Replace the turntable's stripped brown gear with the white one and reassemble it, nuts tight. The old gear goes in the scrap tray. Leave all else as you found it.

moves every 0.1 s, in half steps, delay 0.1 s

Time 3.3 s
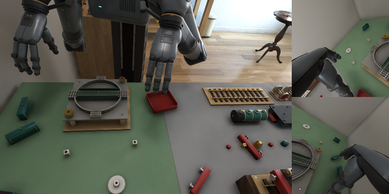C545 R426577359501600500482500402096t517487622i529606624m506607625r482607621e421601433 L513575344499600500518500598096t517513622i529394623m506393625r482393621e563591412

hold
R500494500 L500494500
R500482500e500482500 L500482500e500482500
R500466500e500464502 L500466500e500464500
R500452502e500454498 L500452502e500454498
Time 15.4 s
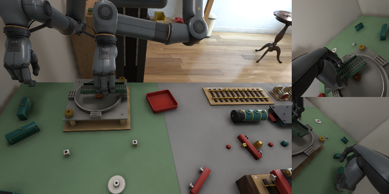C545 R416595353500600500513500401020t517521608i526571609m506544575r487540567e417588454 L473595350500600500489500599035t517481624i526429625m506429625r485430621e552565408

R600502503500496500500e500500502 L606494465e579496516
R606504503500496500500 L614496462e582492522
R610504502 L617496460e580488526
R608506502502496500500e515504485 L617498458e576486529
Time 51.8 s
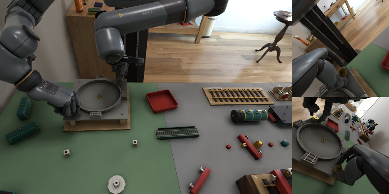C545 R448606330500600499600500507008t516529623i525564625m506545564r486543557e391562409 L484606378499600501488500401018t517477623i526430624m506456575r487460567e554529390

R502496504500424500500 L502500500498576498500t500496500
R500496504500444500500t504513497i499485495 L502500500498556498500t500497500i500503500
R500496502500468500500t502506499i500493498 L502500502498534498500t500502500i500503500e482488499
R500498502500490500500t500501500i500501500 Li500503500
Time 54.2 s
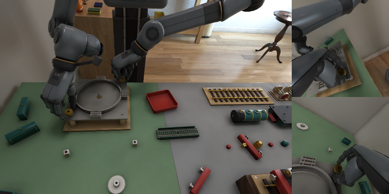C545 R446605331501600500460500408018t517523624i526570625m506544575r487540567e410584429 L485607378500600500594500534008t516471623i525437625m506455564r486457556e590527404

R502500502500600502500t500505500i499494500e591508452 L504500496498396502500
R504500502500592502500 L506500496498404502500
R504500502500574502500t500505500i499494500 L506500498498424500500
R502500500502554500500t500504500i499494500 L504500498498444498500
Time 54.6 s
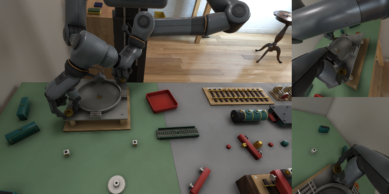C545 R447605331500600499411500455011t516526624i525565625m506544575r487540567e428587421 L485607378499600500550500587008t517471623i525437625m506455564r486457556e589550413

R502500500502532500500t501501500i500497499e543496487 L504500498500466498500
Rt502508498i500492497m500500499r500500498
Rt502511497i499490496m500500497r500500497
Rt502506498i500493498
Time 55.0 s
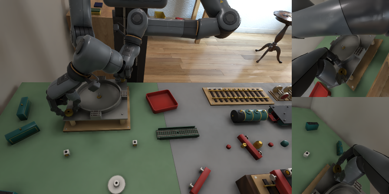C545 R447605332500600500404500474009t516528624i525563625m506544574r487540566e438586417 L485606378499600500531500595008t517471623i525437625m506455564r486457556e584557414

Rm500500497r500500497
Rm500500497r500500497
Rm500500497
R504500498m500500497r500500497
hold
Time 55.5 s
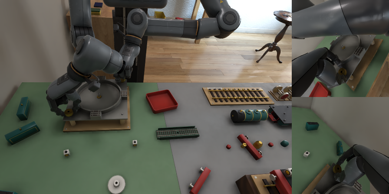C545 R447605332500600500404500473010t516527623i525563625m506544569r487540561e438586417 L485606378499600500531500595008t517471623i525437625m506455564r486457556e583557414

Rm500500497r500501497
Rt502508498i499492497m500500497
Rt502510498i499490497m500500497r500501498 Lt502487496
Rt503511498i499489496m500501498r500501499 L502500500500500500500
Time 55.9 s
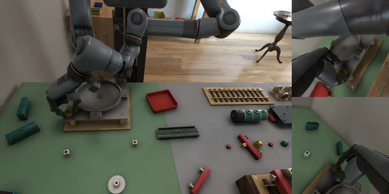C545 R447605331500600500404500473009t516528623i525563625m506544566r487541558e438586417 L485606378499600500531500595008t517471623i525437625m506455564r486457556e583557414

Rm500501498r500501499
Rr500501499
hold
Lt501490498i499512496
Rt504512497i499487496 L504500498500504498500t501497499i500504499
R502498500500498500500t504514496i499485495 L506500498500510498500t500501500i500499500
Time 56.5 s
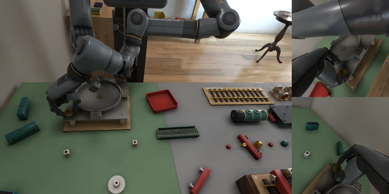C545 R447605331500600500404500473009t515528623i525563625m506545563r486543557e438586417 L484607378499600500530501595008t517471623i525437625m506455564r486457556e583557414

R502498500500484500500 L504502498500524498500t500501500
R504500498500464500500 L504502498500538498500t500501500i500498500
R502500498500442500500 L502500500502560498500t500502500i500498500
R500500498500422500500 L498500500502580498500t500504500i501495500m500500502r500501502e537426481
